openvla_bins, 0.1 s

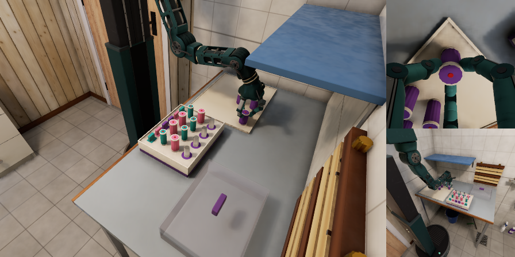R 225 -67 902, -4 73 68, -95 -23 19, 28, tips 0 -22 151, 19 11 151, -20 11 151. Base. Camera 1468, 4 -73 -68

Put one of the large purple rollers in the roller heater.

125 124 121 128 129 129 23 128 128 128 128 128 128 128 128 128 128 128 128
